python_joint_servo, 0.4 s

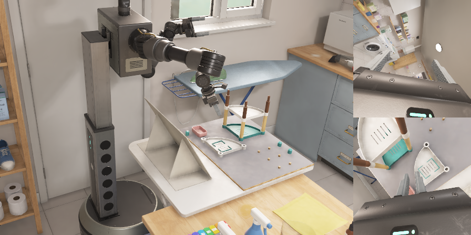R joints 105 72 -129 139 -68 -43 -5, 386 -447 1078, 42 -18 -89, -39 -92 1, 17. L joints 28 -5 -25 133 -23 -54 -92, 521 -28 1398, 76 -62 20, -46 -29 84, 110. Torso joints 921. Base. Camera -623 -1908 2010, 41 77 -48, 89 -44 4
right.servo_j([1.832, 1.251, -2.257, 2.434, -1.183, -0.745, -0.084])
right.gripper.move(0.017)
left.servo_j([0.483, -0.092, -0.432, 2.319, -0.399, -0.947, -1.609])
left.gripper.move(0.110)
torso.move(0.921)
base.move(0.000, 0.000, 0.000)

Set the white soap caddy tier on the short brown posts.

right.servo_j([1.422, 1.279, -2.167, 2.277, -0.751, -0.900, -0.507])
left.servo_j([0.478, -0.090, -0.431, 2.320, -0.398, -0.943, -1.610])
torso.move(0.923)
